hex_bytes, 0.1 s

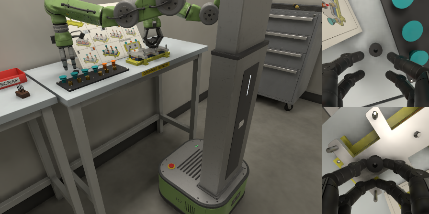R -52 336 1248, 0 100 0, -97 0 -23, 22, tips 19 -19 146, 18 19 146, -18 6 142, -18 -5 142. L -425 350 989, 0 100 0, 37 0 -93, 37, tips 18 26 147, 18 -27 147, -18 -26 147, -18 27 147. Base. Camera 1258, -1 51 86, 100 2 0

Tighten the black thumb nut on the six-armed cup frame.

8057D28027FF808AA7F21800800800800800800800800800800800800800800800800800800B59800800800800800800800800800800800800800800800
